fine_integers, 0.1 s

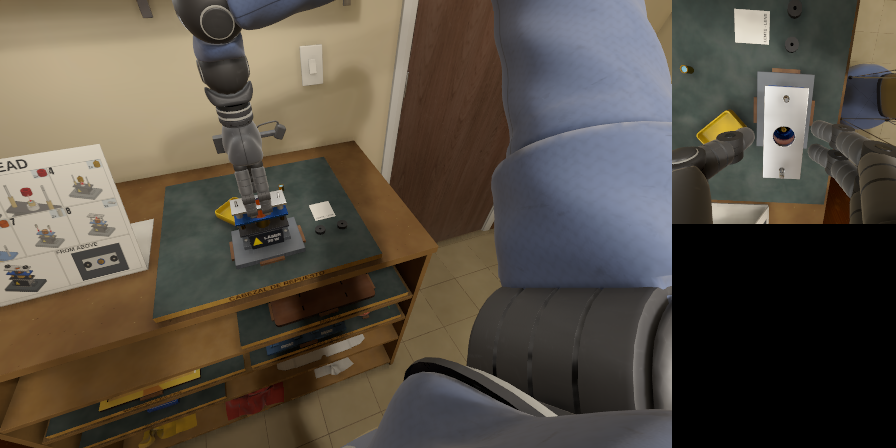R 640 -196 173, 0 0 -100, -96 27 0, 66, tips 0 -47 177, 15 41 178, -15 41 178. Base. Camera 123 -52 588, 58 -41 -70, -57 -82 0
63980,-19601,17330,18969,-24980,-6,6555,0,-4692,17711,1517,4137,17836,-1517,4089,17807,0,0,0

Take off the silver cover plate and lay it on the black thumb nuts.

63921,-19679,16573,19003,-25029,-20,6163,0,-4402,17704,1517,3951,17786,-1517,3906,17759,1,1,0
